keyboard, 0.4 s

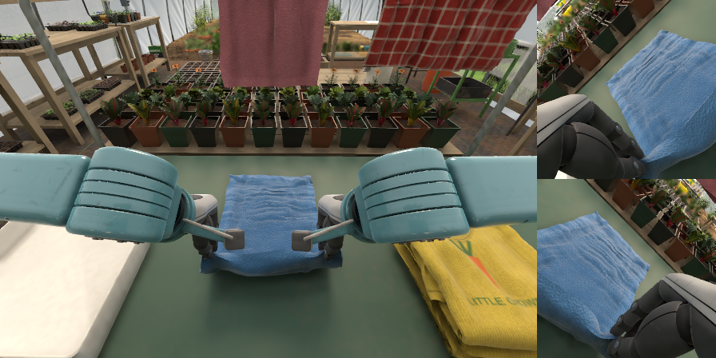R 100 339 222, 0 100 -9, -1 9 100, 1, tips 15 37 125, 22 53 126, 4 53 126. L -102 339 222, 0 100 -9, 0 -9 -100, 0, tips 15 -38 125, 22 -51 126, 8 -48 125. Base. Head 0 40. Camera 448, 0 64 77, 100 0 0

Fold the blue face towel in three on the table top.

R> f2 s6 k1 x1 L> f2 s7
